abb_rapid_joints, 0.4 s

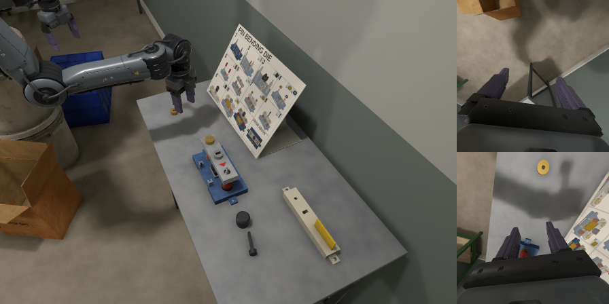R joints 10 -1 9 85 -26 -96 82, 487 -264 137, 0 0 -100, 91 42 0, 54. L joints -37 -1 -2 138 -11 -101 -46, 220 220 212, 0 0 -100, 84 54 0, 94. Torso joints 668. Base. Camera 215 -1030 818, 32 56 -76, 86 -51 -1
T_ROB_R: MoveAbsJ [10.2,-0.8,8.6,85.2,-25.6,-95.8,82.1], vmax, fine, tool0;
T_ROB_R: g_MoveTo 53.6;
T_ROB_L: MoveAbsJ [-37.1,-1.5,-1.8,138.1,-10.7,-101.3,-46.1], vmax, fine, tool0;
T_ROB_L: g_MoveTo 94.0;
Set_torso [668.2];
Set_base [0.0,0.0,0.0];

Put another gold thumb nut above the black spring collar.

T_ROB_R: MoveAbsJ [10.5,-0.3,-6.7,77.5,-18.8,-87.8,90.8], vmax, fine, tool0;
T_ROB_L: MoveAbsJ [-37.0,-1.5,-1.7,138.2,-10.6,-101.5,-46.2], vmax, fine, tool0;
Set_base [0.1,0.0,0.0];
